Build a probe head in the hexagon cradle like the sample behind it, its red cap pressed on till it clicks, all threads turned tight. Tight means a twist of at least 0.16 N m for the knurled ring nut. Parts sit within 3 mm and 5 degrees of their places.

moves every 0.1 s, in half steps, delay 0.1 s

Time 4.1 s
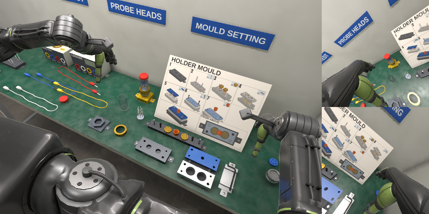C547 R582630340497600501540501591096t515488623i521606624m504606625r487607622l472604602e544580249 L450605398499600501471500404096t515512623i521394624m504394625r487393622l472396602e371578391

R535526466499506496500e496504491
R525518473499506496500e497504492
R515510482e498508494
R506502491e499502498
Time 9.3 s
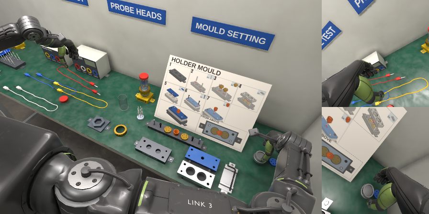C547 R603661349500600500546500589057t514511624i521583625m504583625r488584622l472586609e550588269 L398624438500600500471500404053t515487624i521419626m504419625r488418622l472416609e324589379

R499498498
hold
hold
R497510500
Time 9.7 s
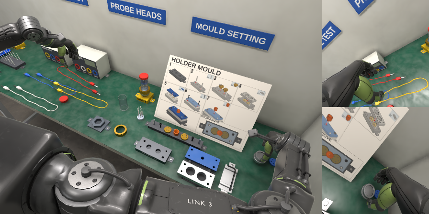C547 R603662350500600500546500589057t514511624i521583625m504583625r488584622l472586609e550589270 L398624438500600500471500404053t515487624i521419626m504419625r488418622l472416609e324589379

R497524500
R497528500500498500500
R499522498t501506500i500494500m500494500r500494500l500494500
R497518500t501513500i500488500m500488500r500488500l500488500
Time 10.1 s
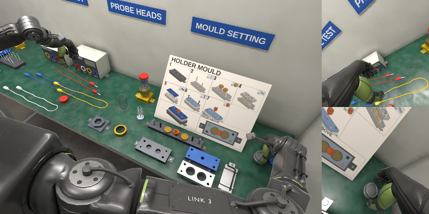C547 R602667350500600500545500589055t515512624i521582625m504582625r488583622l472584609e550590272 L398624438500600500471500404053t515487624i521419626m504419625r488418622l472416609e324589379

R497512500i500488500m500488500r500488500l500488500
R497504500t500501500i500499500m500499500r500494500l500495500
R496500498t500507498i500498499m500500499r500497500l500498500
Rt501516497i500494499m500498499
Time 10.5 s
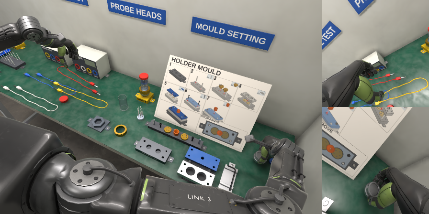C547 R602669350500600500545500589041t515518625i521575625m504574626r488572622l472574609e550591273 L398624438500600500471500404053t515487624i521419626m504419625r488418622l472416609e324589379

Rt501520495i500490498m500495498
hold
Rt502519496i499487498m500492499r500498500l500497500
Rt502518496m500492499
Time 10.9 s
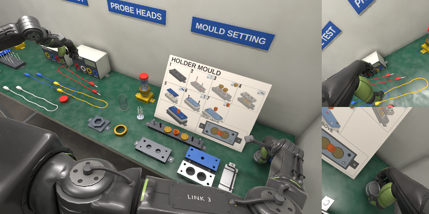C547 R602670350500600500545500589037t515523624i522575625m504575625r488571622l472573609e550591273 L398624438500600500471500404053t515487624i521419626m504419625r488418622l472416609e324589379

hold
R497494500m501493498
R497478500
R493458500
